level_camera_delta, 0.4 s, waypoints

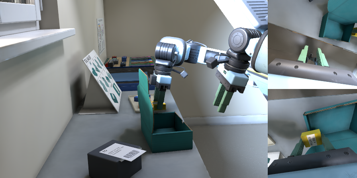R 80 354 1210, -17 98 -5, 16 -2 -99, 56. L 249 283 930, -28 94 19, -9 -22 97, 30. Base. Camera 1282, -1 23 97, 100 4 0

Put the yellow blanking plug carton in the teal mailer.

R504502452502500500495 L500500500500500500500 B500500500
